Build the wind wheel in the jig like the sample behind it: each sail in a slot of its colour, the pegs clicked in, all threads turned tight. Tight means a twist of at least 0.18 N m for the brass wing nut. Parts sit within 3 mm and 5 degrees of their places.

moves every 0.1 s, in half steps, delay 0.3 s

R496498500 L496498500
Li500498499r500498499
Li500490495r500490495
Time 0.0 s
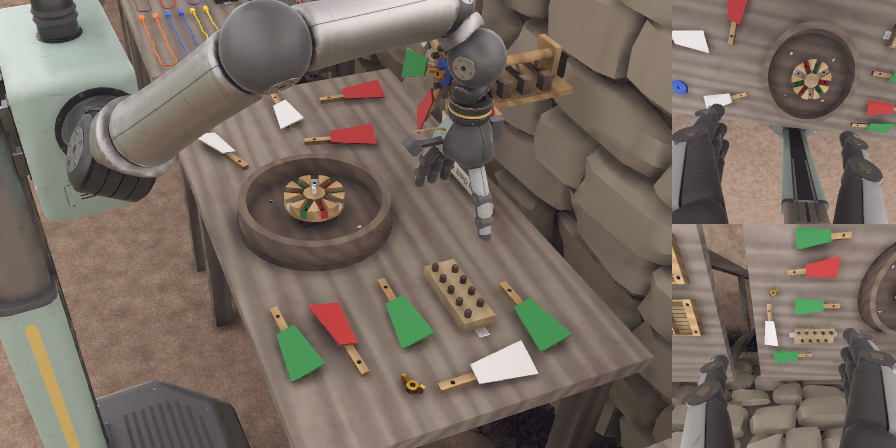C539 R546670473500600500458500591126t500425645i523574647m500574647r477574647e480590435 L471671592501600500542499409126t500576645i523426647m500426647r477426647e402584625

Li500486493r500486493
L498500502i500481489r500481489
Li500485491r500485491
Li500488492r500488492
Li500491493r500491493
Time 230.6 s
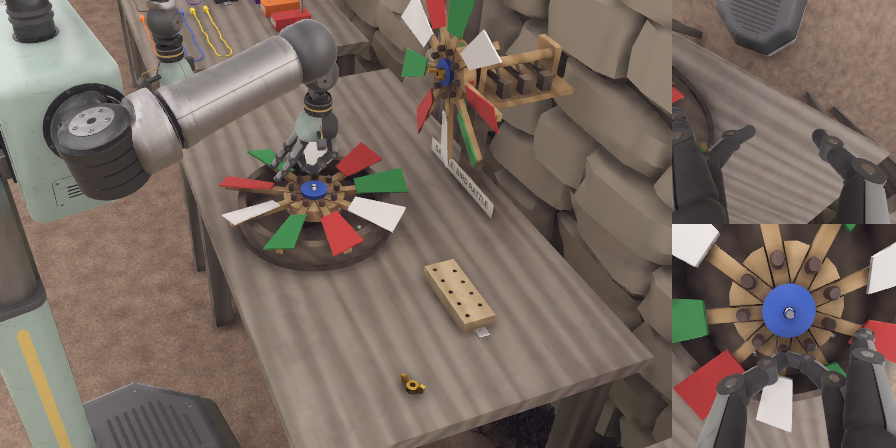C539 R487737588494600499403494478000t500496641i523583644m500506644r477586642e488634521 L410726625505600495429507570065t500542645i523397629m500459646r477398629e341638654

R499438474t500486503i500514489m500510502r500511492
R497456460t500485502i500507495m500514502r500507493e513466470
R497478454i500506495r500507494
R501492466r500504496
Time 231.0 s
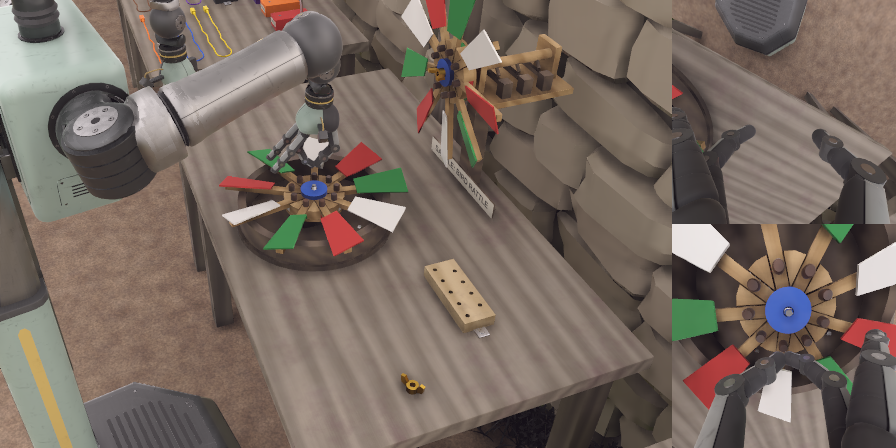C539 R488729586493600499403493478000t500490643i523597634m500508645r477596635e490628517 L411727626505600495429507570065t500542645i523397629m500459646r477398629e341638654

R500500484r500504496
R500500496r500502498
hold
hold
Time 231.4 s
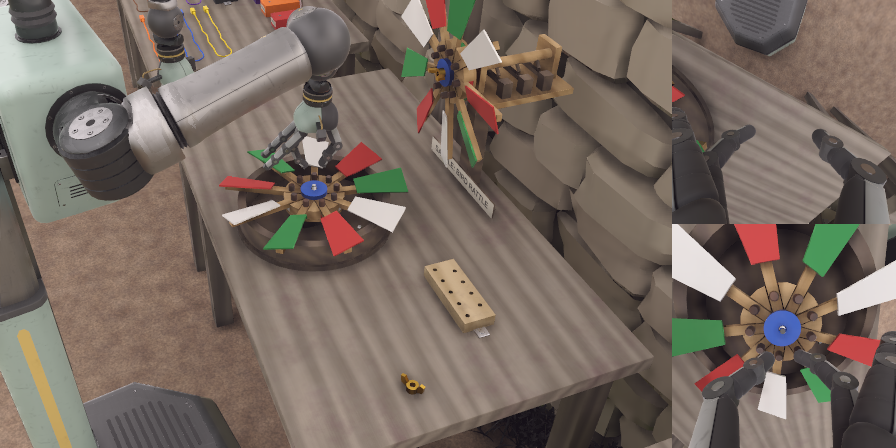C539 R487726579493600499403493478022t500479645i523603629m500520647r477601630e493625511 L411726625505600495429507570065t500542645i523397629m500459646r477398629e341638654

R509494472500496500500t500497500m500503500
R519492444500492500500t500496500m500504500
R534498413500488500500
R542506389500484500500
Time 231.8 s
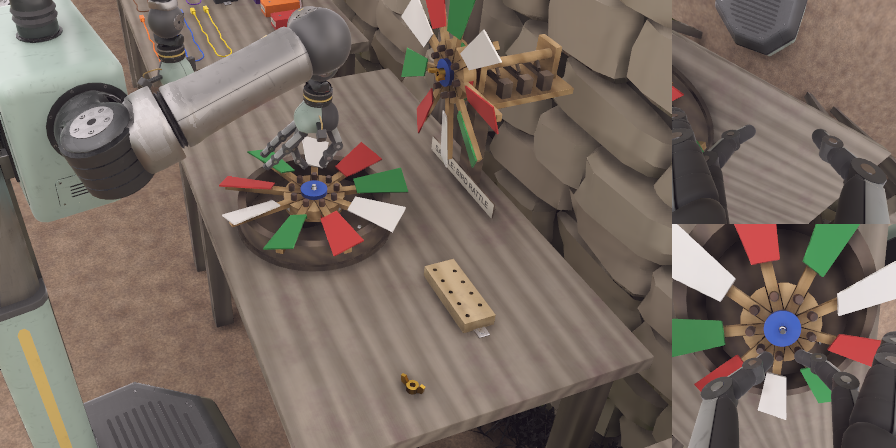C539 R488726578493600498403493477024t500478645i523603629m500520647r477603629e493624510 L410726625505600495429507570065t500542645i523397629m500459646r477398629e341638654

R546512377500482500500e530488403
R544514377500482500500t500499500
R544514377500482500500
R544512377500480500500e516512392
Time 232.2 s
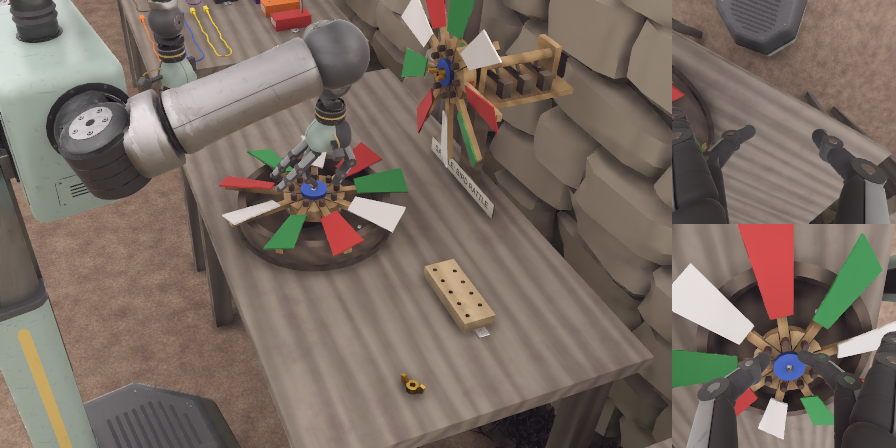C539 R495727559494600498406493468031t500475645i523603629m500524647r477603629e499623496 L411726625505600495429507570065t500542645i523397629m500459646r477398629e341638654

R546514377498480500500e510518394
R544514377498482500500e502520396
R545514375500482500500e496530392
R545514375500482500500e488528396
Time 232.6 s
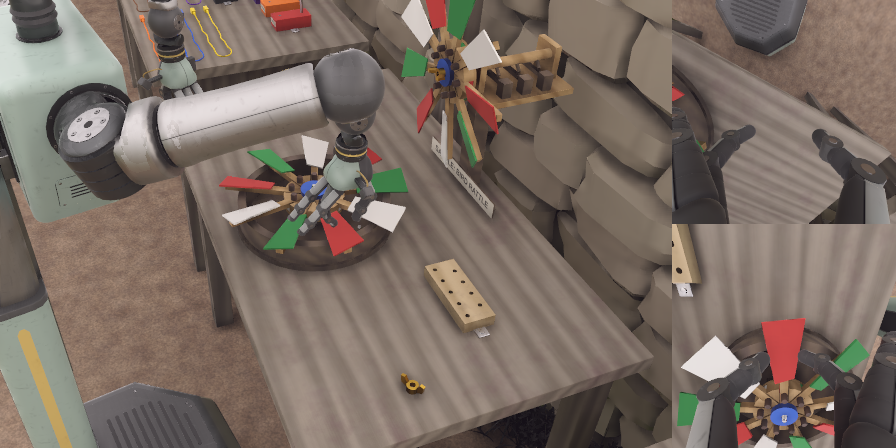C539 R507730530494600497412493452031t500474645i523603629m500524647r477603629e504623466 L411726625505600495429507570065t500542645i523397629m500459646r477398629e341638654

R544514377498482500500
R546512379498482500500
R546512379500480498500e472528413
R544514377498480498500e470532419
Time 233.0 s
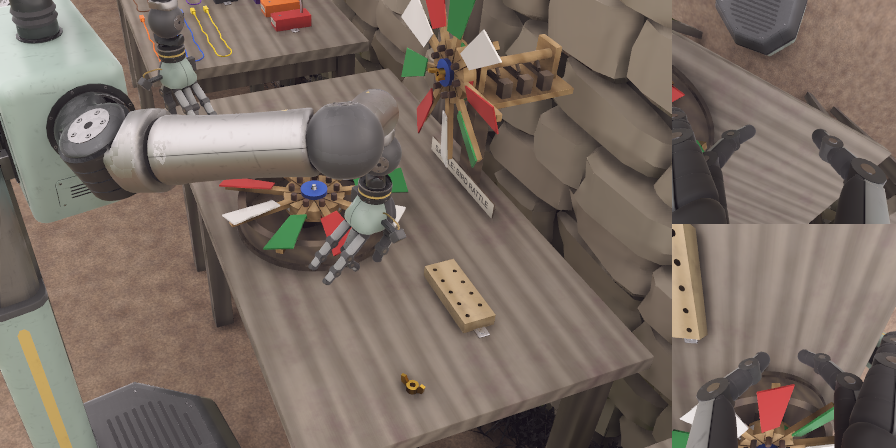C539 R517734503494600496420493441031t500474645i523603629m500524647r477603629e501628442 L411726625505600495429507570065t500542645i523397629m500459646r477398629e341638654

R545516375498482500500e467526429
R544520379500482500500e467524439
R538534391500482500500e475538453
R532550409498484500500e485542470
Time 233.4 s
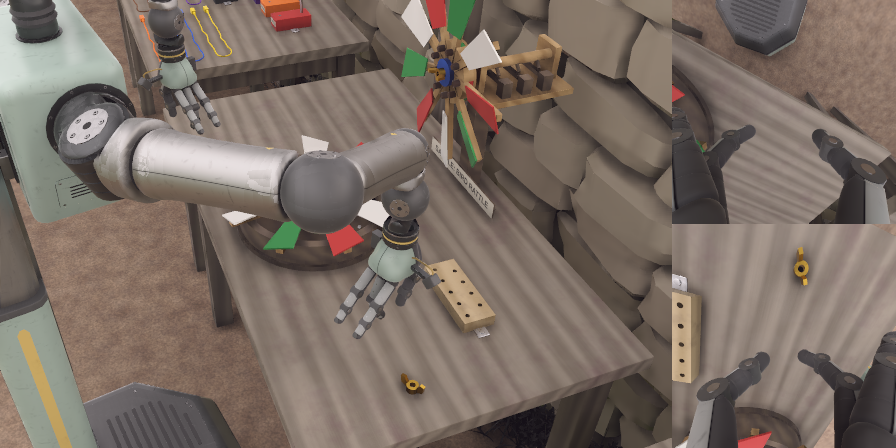C539 R526736480495600496428493431031t500474645i523603629m500524647r477603629e496633428 L411726625505600495429507570065t500542645i523397629m500459646r477398629e341638654

R519556444e496534488
R508550476498496498500e504528502
R500526496
R498508502500500498500
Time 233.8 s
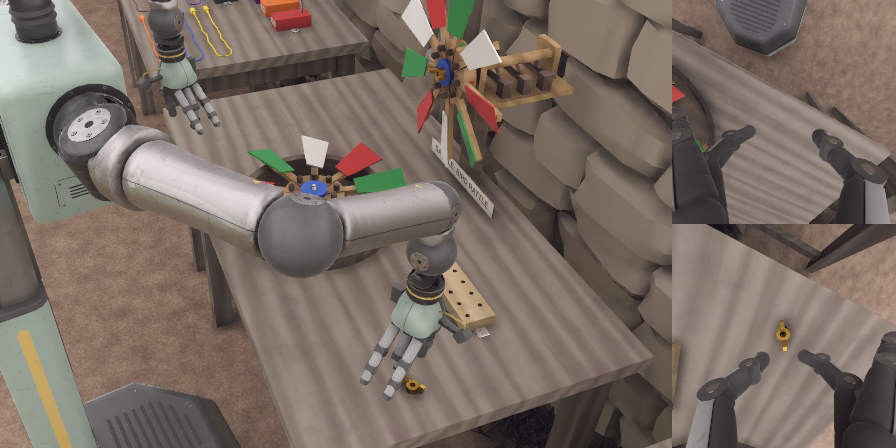C539 R534745458495600495436493423031t500474645i523603629m500524647r477603629e490640417 L411726625505600495429507570065t500542645i523397629m500459646r477398629e341638654

hold
hold
hold
hold
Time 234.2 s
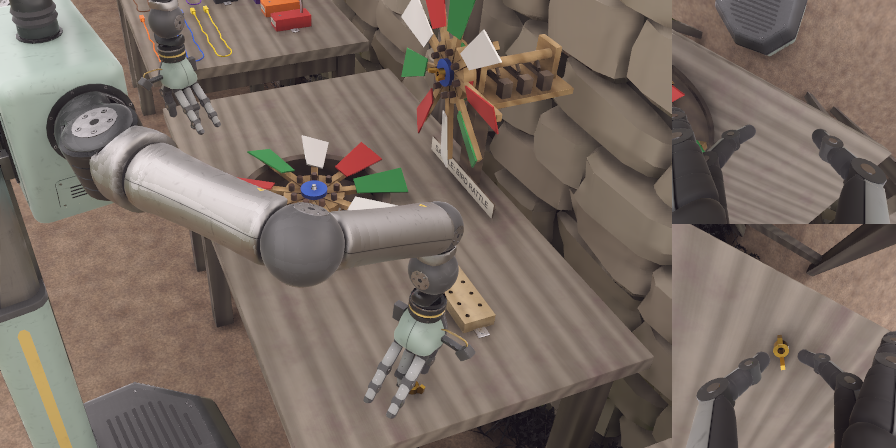C539 R535751456496600495437493423031t500474645i523603629m500524647r477603629e490644417 L411726625505600495429507570065t500542645i523397629m500459646r477398629e341638654

hold
R496498502
hold
R498498500
hold
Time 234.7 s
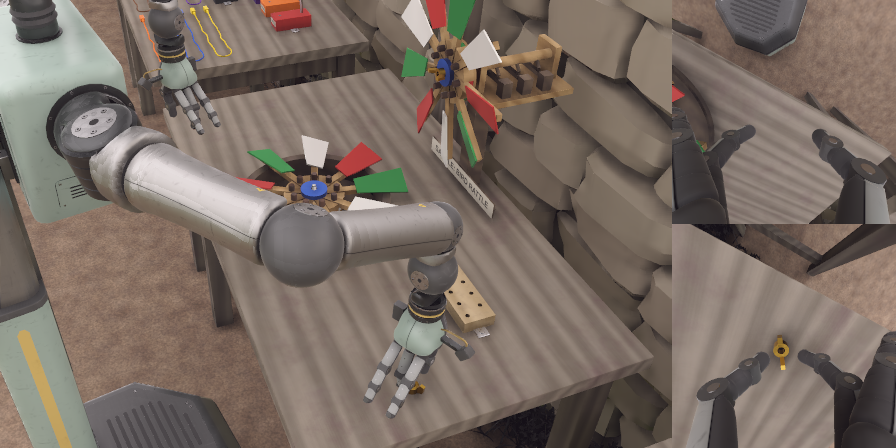C539 R535751457496600495437493423031t500474645i523603629m500524647r477603629e490644417 L411726625505600495429507570065t500542645i523397629m500459646r477398629e341638654

hold
R498518504
R496534506t500502500m500497500
R496536504t500505500m500494500
R498526502
R498512500t500505500m500494500
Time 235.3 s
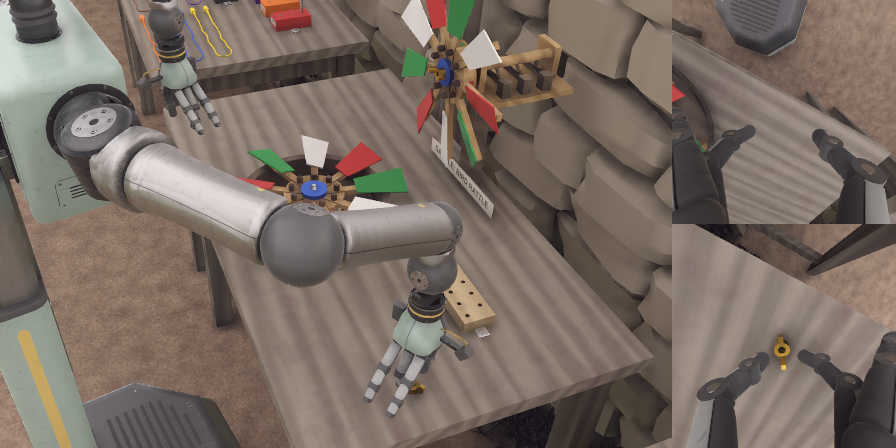C539 R534753457495600495437493423031t500474645i523603629m500524647r477603629e491645418 L411726625505600495429507570065t500542645i523397629m500459646r477398629e341638654

R498504498t500504500m500497499
Rt500504500m500500499
Rt500499500m500498499
Rt500508497i500498501m500484494r500497503
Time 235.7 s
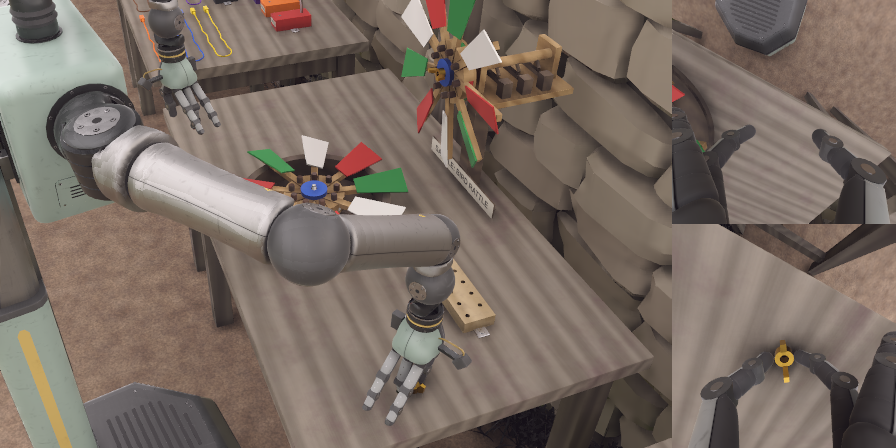C539 R535758458496600495437494423021t500479645i523603629m500518647r477603629e492646419 L411726625505600495429507570065t500542645i523397629m500459646r477398629e341638654

Rt500517493i500495504m500470486r500494505
Rt500525488i500494505m500463479r500494505
Rt500525488i500494505m500466480r500494505
R494498498i500494505r500494505
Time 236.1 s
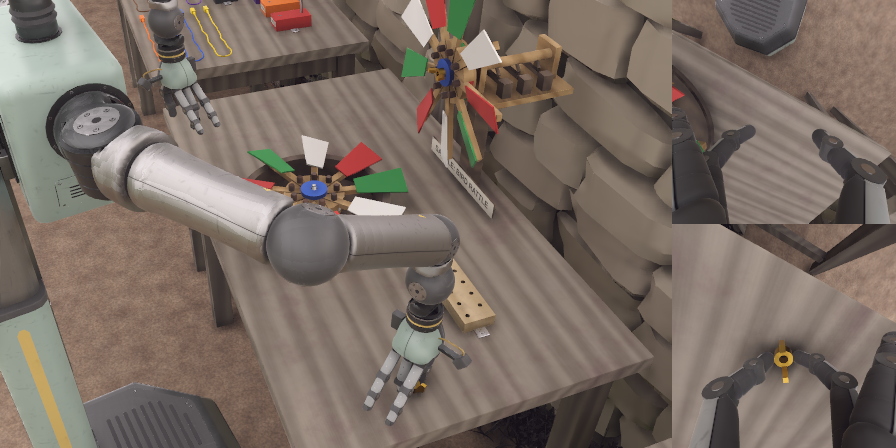C539 R535758458496600495437494423017t500480644i523601630m500515646r477602630e492646419 L411726625505600495429507570065t500542645i523397629m500459646r477398629e341638654

R494474502498498502500t500524489i500493505r500494505
R492446514500496500500t500522490i500493504m500469483r500493505
R479432550500486500500t500516494i500493504m500476489
R464434583500476500500t500518493i500493504m500474487
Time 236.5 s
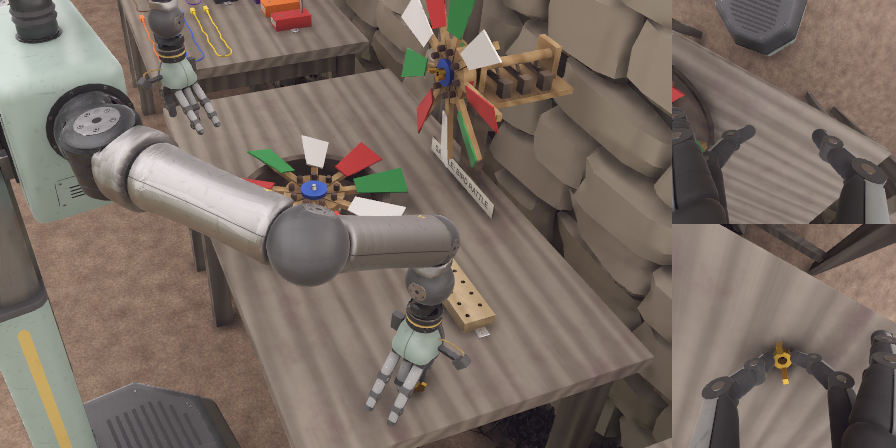C539 R534758458496600495437494423015t500481644i523595635m500514645r477595635e492646419 L411726625505600495429507570065t500542645i523397629m500459646r477398629e341638654

R458446609500470500500t500520491i500493504m500470484
R454462619500468500500t500523490i500493504m500467481r500499501
R450472623502466502500t500523489i500494503m500466480
R450474619502466502500e536476581
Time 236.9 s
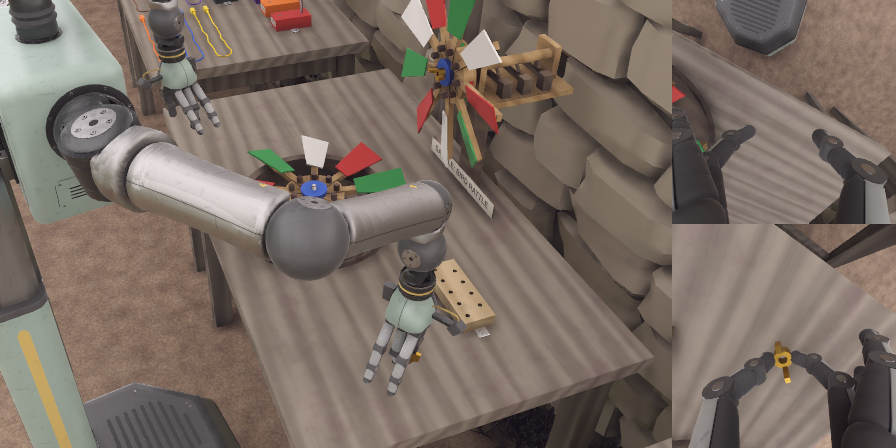C539 R530745468497600495445494417015t500481644i523586641m500514646r477589640e492642420 L411726625505600495429507570065t500542645i523397629m500459646r477398629e341638654

R450472619502466500500
R450470621502464500500e530466605
R450472621502466500500e524462614
R452472621500466500500e516466618
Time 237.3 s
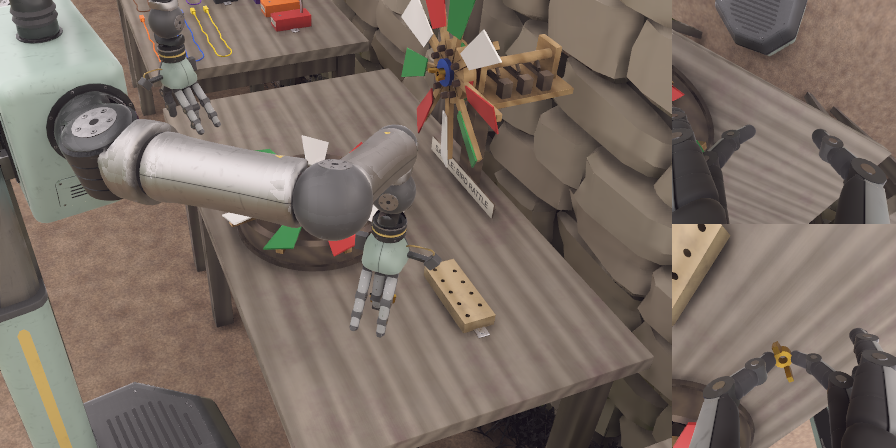C539 R520739494497600494468494406014t500482644i523579645m500514646r477588641e500638435 L411726625505600495429507570065t500542645i523397629m500459646r477398629e341638654

R452472621502466502500e508478618
R452472621502466502500e500480616
R452472619502466500500e488468620
R450472619502464500500e476464624
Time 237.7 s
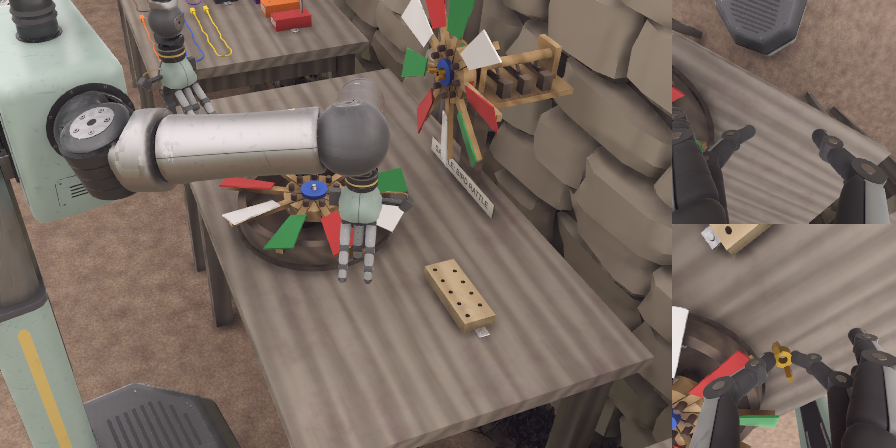C539 R508732524499600494497494400013t500482644i523579645m500514646r477587641e505629465 L411726625505600495429507570065t500542645i523397629m500459646r477398629e341638654

R452472619502466500500e470474617
R452476617502466500500e464488613
R454496609502468500500e460500607
R458516599502472502500e460516599
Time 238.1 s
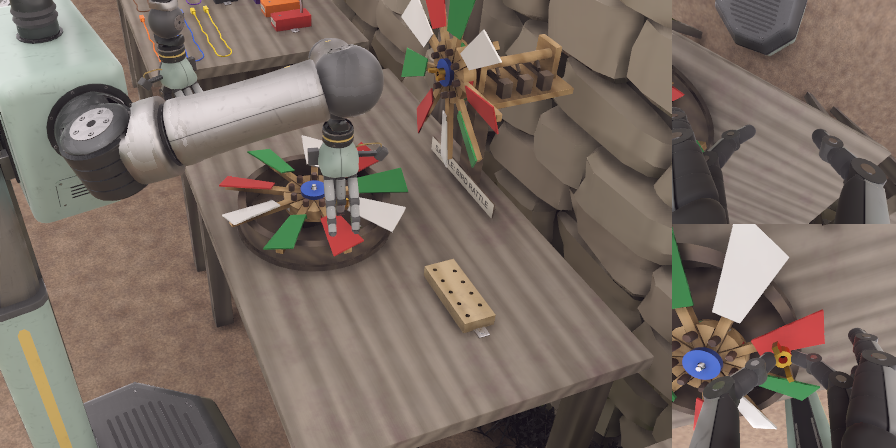C539 R498726551500600494523495403013t500482644i523579645m500514646r477587641e501623491 L411726625505600495429507570065t500542645i523397629m500459646r477398629e341638654

R475534564502482500500
R490542524502492500500
R498528502
hold
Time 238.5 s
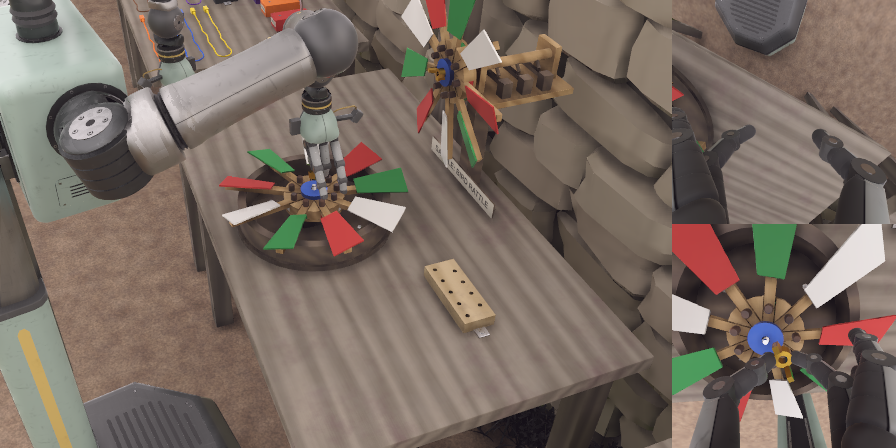C539 R488727574501600495544495410013t500482644i523579645m500514646r477587641e493625511 L411726625505600495429507570065t500542645i523397629m500459646r477398629e341638654

hold
hold
hold
hold
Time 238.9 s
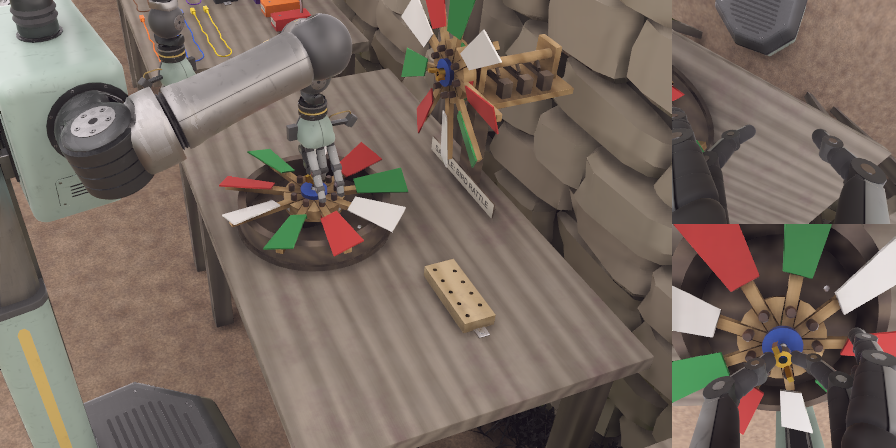C539 R488732576501600495546496411013t500482644i523579645m500514646r477587641e493627512 L411726625505600495429507570065t500542645i523397629m500459646r477398629e341638654

R502498494
hold
hold
hold
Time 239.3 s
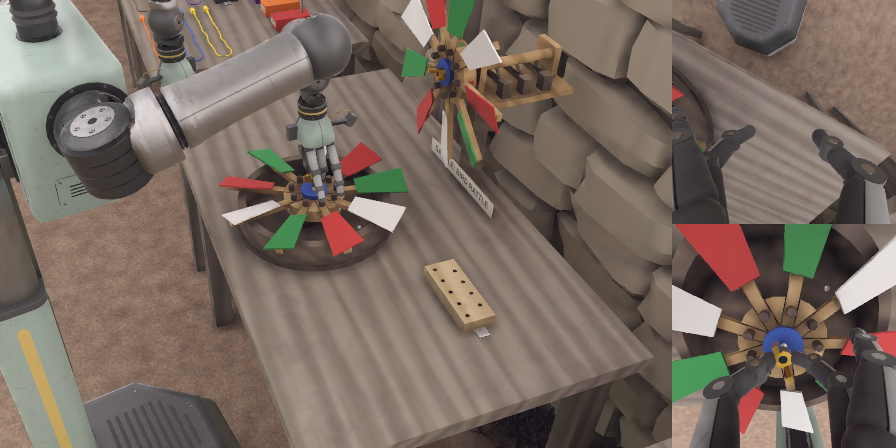C539 R488732576501600496546496411013t500482644i523579645m500514646r477587641e493627512 L411726625505600495429507570065t500542645i523397629m500459646r477398629e341638654

R498506498496500498500
R496512498492500498500
R496512498494500498500
R498510498496504498500
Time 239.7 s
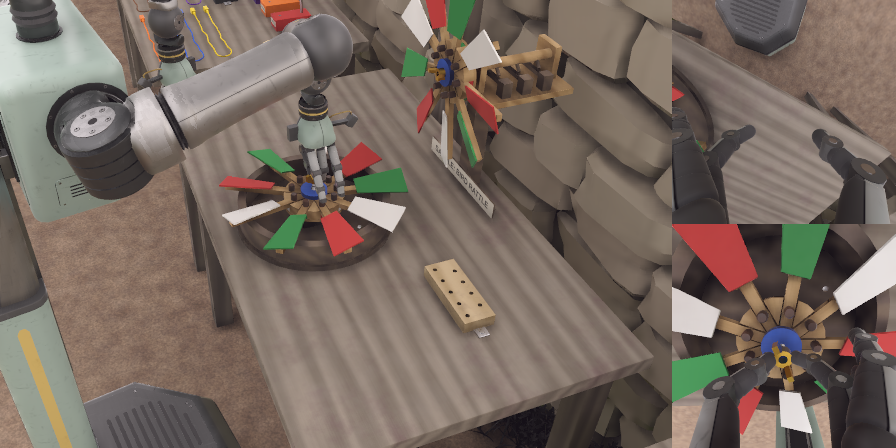C539 R488732575501600496546496411013t500482644i523579645m500514646r477587641e493627512 L411726625505600495429507570065t500542645i523397629m500459646r477398629e341638654

R500506496498522500500
R500500496500546500500
R500500496502574500500
R500500496500596500500e510520490
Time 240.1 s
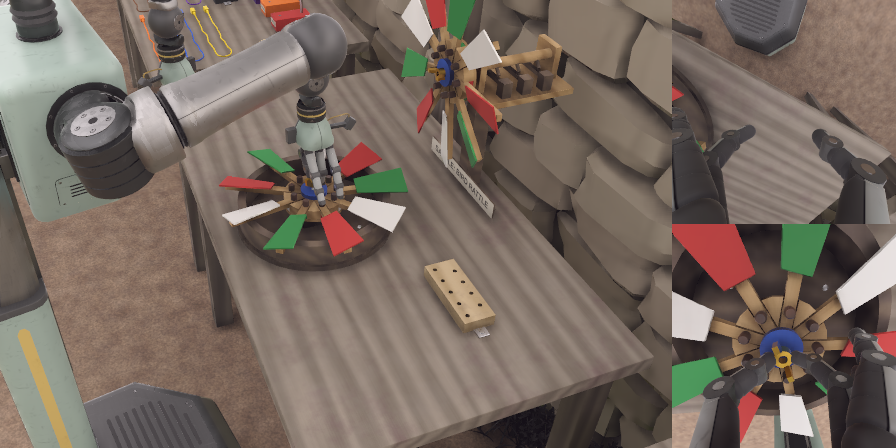C539 R488735576502600491543491410013t500483643i523579645m500514646r477587641e491630516 L411726625505600495429507570065t500542645i523397629m500459646r477398629e341638654

R500500496500606500500e508512490
R500500496500606500500
R500500494500608500500e512512482
R500500494500608500500
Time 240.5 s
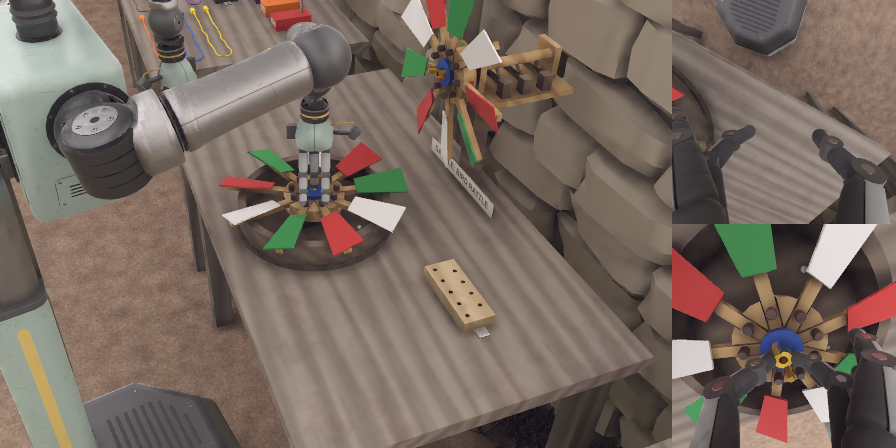C539 R488735576497600491494491401013t500483643i523579645m500514646r477587641e493633514 L411726625505600495429507570065t500542645i523397629m500459646r477398629e341638654

R498500494500608500500e514520478
R498500496502608500500e512512478
R498500496502608500500
R498500496500610500500e512518478
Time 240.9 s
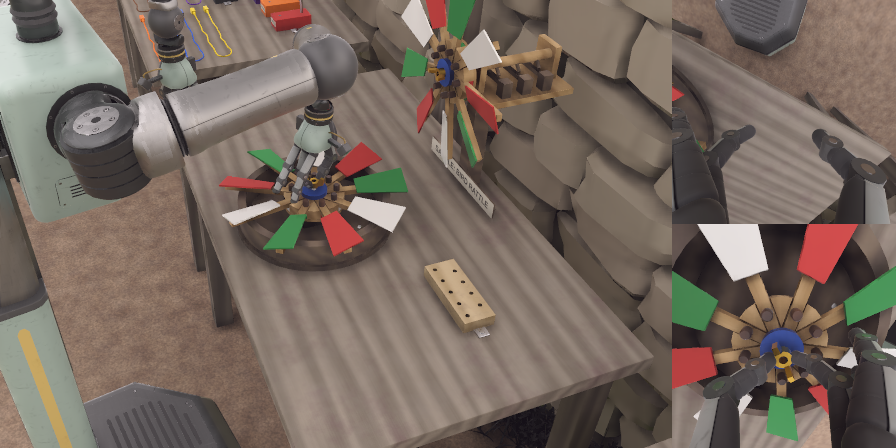C539 R487735575492600497418491444013t500483643i523579645m500514646r477587641e497637508 L411726625505600495429507570065t500542645i523397629m500459646r477398629e341638654

R498502496500606502500e510506480
R498502496500608500500
R498500496500608500500e506516488
R498500496502608500500e504500490
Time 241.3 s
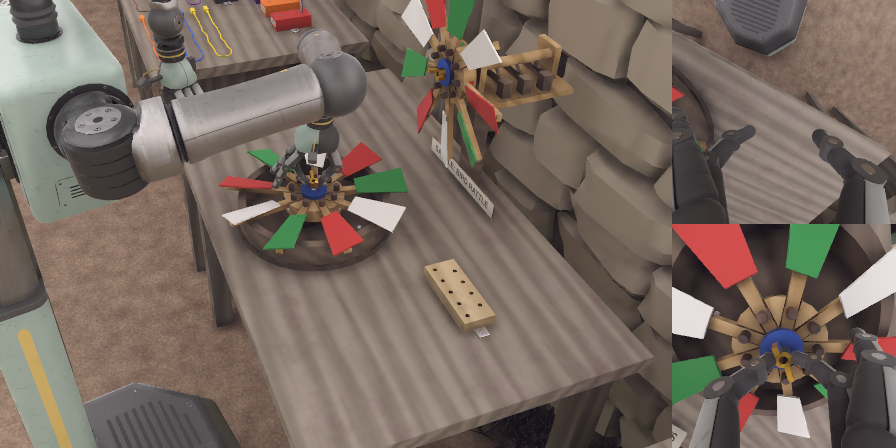C539 R487735576492600503401491511013t500483643i523579645m500514646r477587641e499639504 L411726625505600495429507570065t500542645i523397629m500459646r477398629e341638654

R498502496502608500500
R498500498500606500500e498500506
R498500498500608502500e496492510
R498502498502608500500e492490518
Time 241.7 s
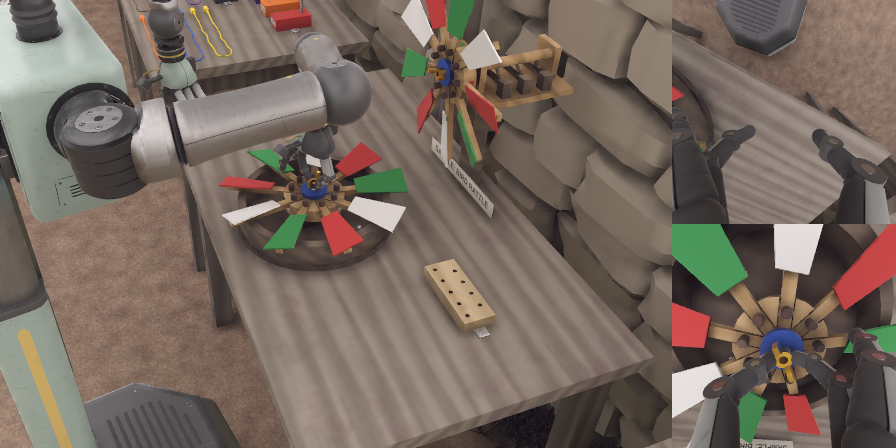C539 R487735576497600509440491580013t500483643i523579645m500514646r477587641e501640501 L411726625505600495429507570065t500542645i523397629m500459646r477398629e341638654

R498500498502608500500e490492522
R500500498500604500500e487492526
R500500498500584500500
R500500498500558500500e494502514
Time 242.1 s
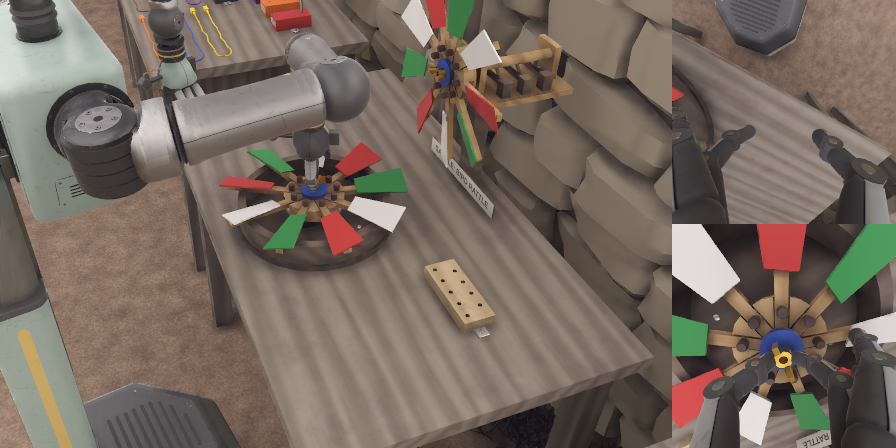C539 R487735576505600508526491596013t500483643i523579645m500514646r477587641e500638503 L411726625505600495429507570065t500542645i523397629m500459646r477398629e341638654

R500500498502530500500
hold
hold
R500498498500498504500t500517493i500499500m500473486
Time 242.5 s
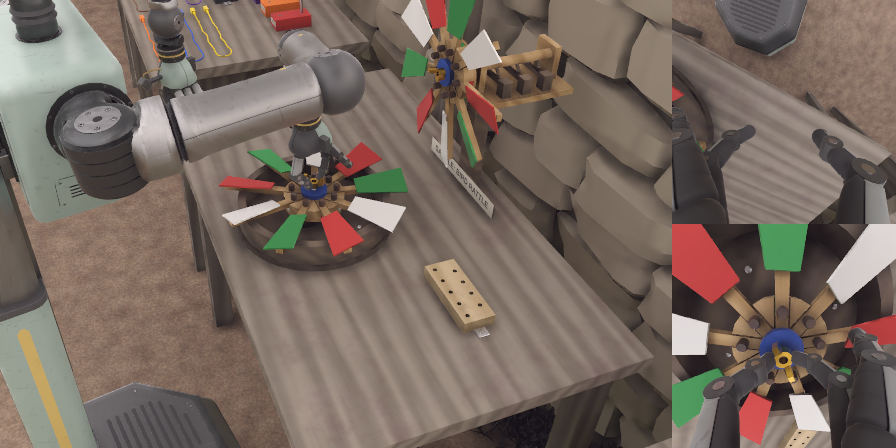C539 R487735576508600505573491568013t500483643i523579645m500514646r477587641e498638506 L411726625505600495429507570065t500542645i523397629m500459646r477398629e341638654

R500496498500498506500t500506498m500490496
R500494498500496504500t500499500i500501500m500500501r500501500
R498492498i500501500m500501500
R498490498500496500500
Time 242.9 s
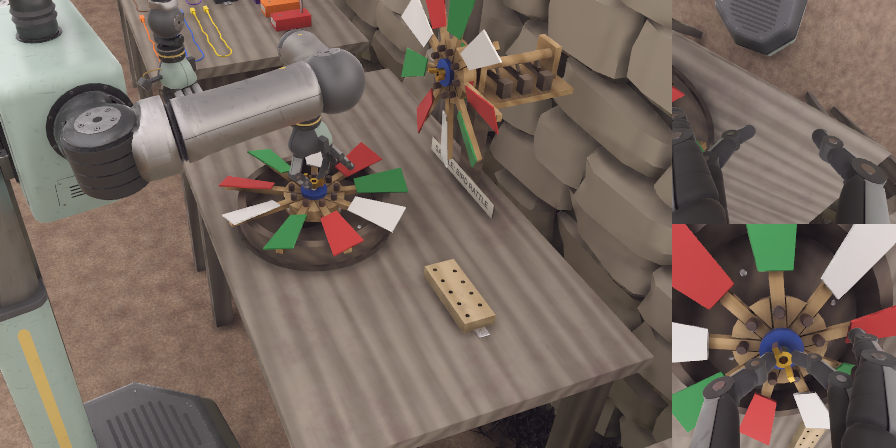C539 R487735576506600505573492568014t500482643i523578645m500514646r477587641e498638505 L411726625505600495429507570065t500542645i523397629m500459646r477398629e341638654

R498490500500494500500t500500499m500500499
R494490510500482500500t500498499m500502499r500499501
R488492520500468500500t500492500i500508496m500508500r500505497
R487496532500460500500t500488501i500514492m500512500r500510493
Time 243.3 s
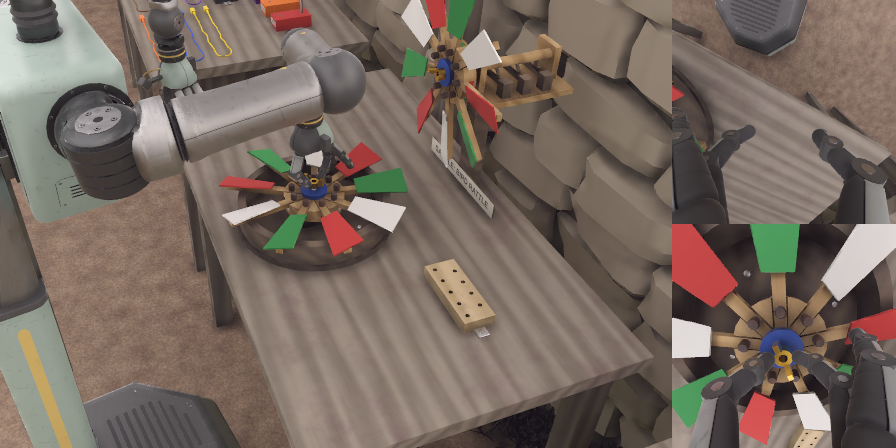C539 R487734576505600505572493569018t500480644i523579645m500516647r477587641e498638505 L411726625505600495429507570065t500542645i523397629m500459646r477398629e341638654

R493498542502456500500t500489502i500517489m500511501r500510492
R499498540502452500500i500513491r500508493
R509498534500452500500t500497500i500510492r500507494
R518500524500454500500t500499500i500507495r500508493e484488524
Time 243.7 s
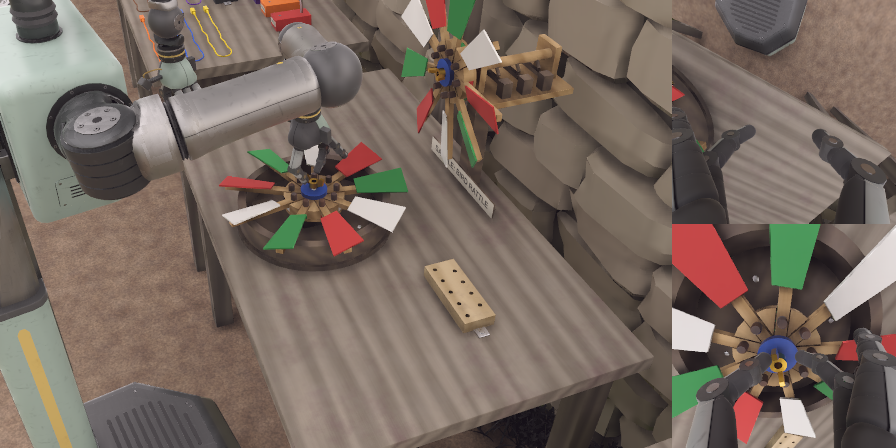C539 R486733580504600505556493583030t500475644i523586642m500523646r477592638e496637509 L411726625505600495429507570065t500542645i523397629m500459646r477398629e341638654

R522500512502454498500m500501500r500507494
R526498497502452498500r500504496
R524498482500452500500t500502500i500501499r500504497
R519500470500454500500
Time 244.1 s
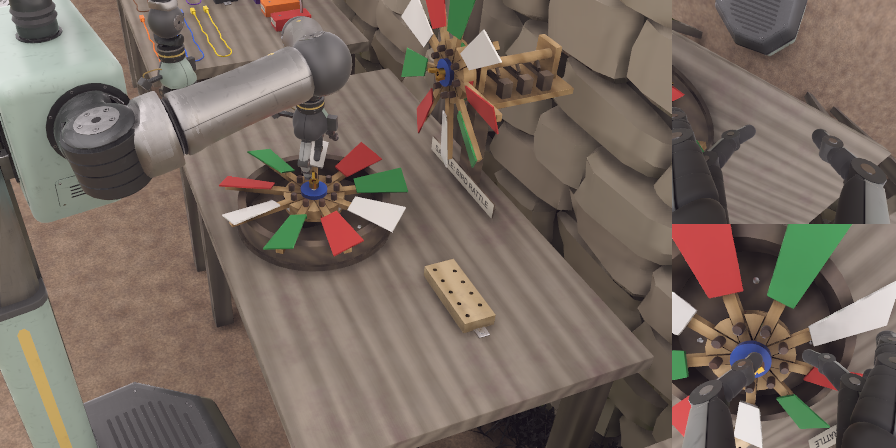C539 R487733588501600506523494597046t500465645i523600631m500529647r477598633e493635515 L411726625505600495429507570065t500542645i523397629m500459646r477398629e341638654

R509502460500454500500
R493500454500452500500r500501499
R481498456500452500500e508478476
R469498461500452500500
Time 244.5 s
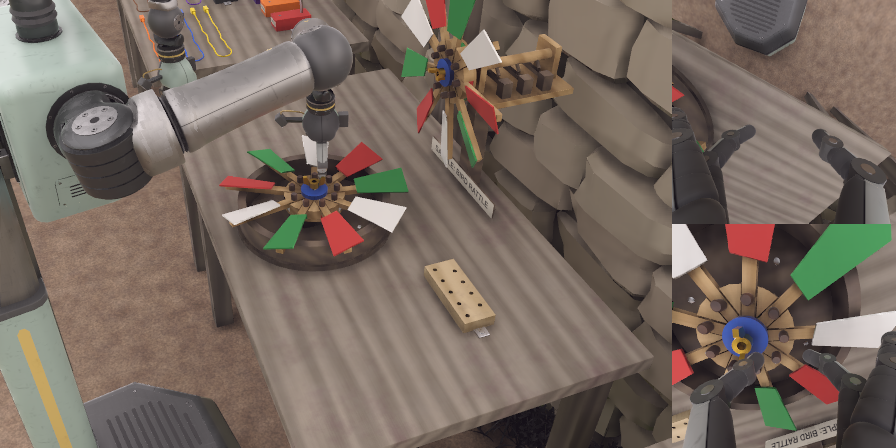C539 R492733586499600507484493598043t500469645i523602629m500530647r477602630e495632511 L411726625505600495429507570065t500542645i523397629m500459646r477398629e341638654

R459498469500454500500
R452500479500454500500t500498500
R452500491500454500500
R456500503500454500500
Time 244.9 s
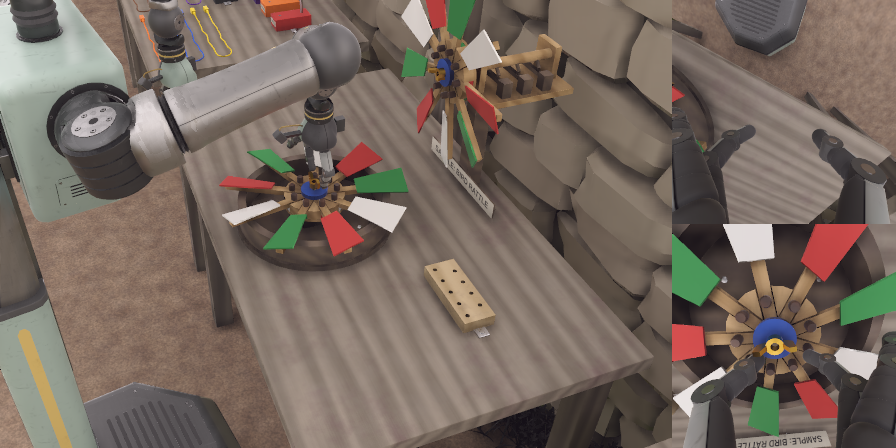C539 R488733578497600507453493588043t500469645i523602629m500530647r477603629e496628506 L411726625505600495429507570065t500542645i523397629m500459646r477398629e341638654

R462498511500454500500e479488532
R474498519500454500500
R485498526500454500500t500502500
R500498524500454500500t500503500
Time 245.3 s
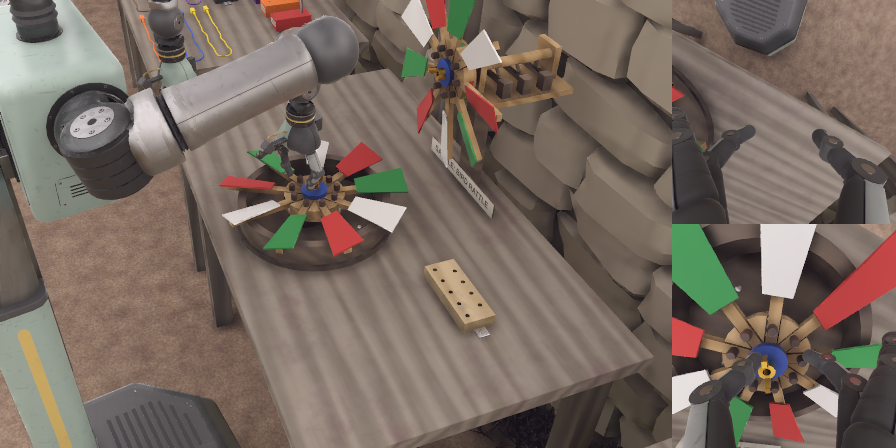C539 R479734576495600505425493566046t500466645i523602629m500530647r477603629e495626508 L411726625505600495429507570065t500542645i523397629m500459646r477398629e341638654

R514498520500454500500t500503500
R526500511500452500500t500503500
R534500499500452500500
R538500485500454500500e494484500
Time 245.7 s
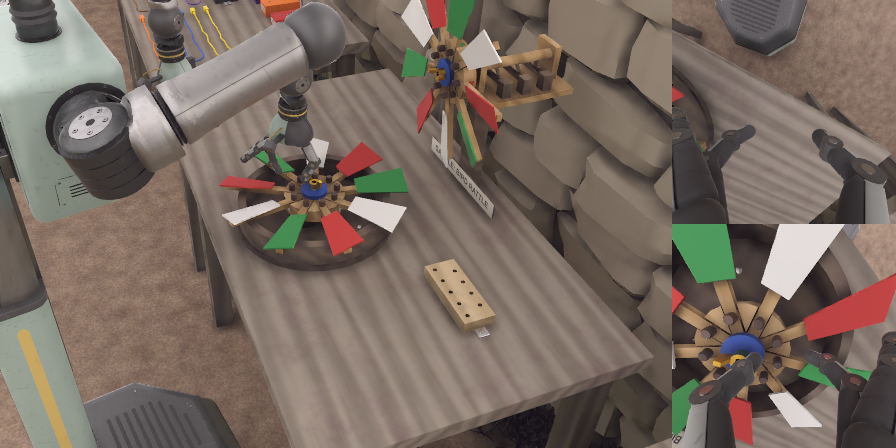C539 R475734581494600503407493537046t500466645i523603629m500530647r477603629e490623514 L411726625505600495429507570065t500542645i523397629m500459646r477398629e341638654

R539498473500454500500t500499500e498484494
R529500461500454500500t500498500e510494480
R521500452500452500500t500497500e519500470
R509500448500452500500e523502464
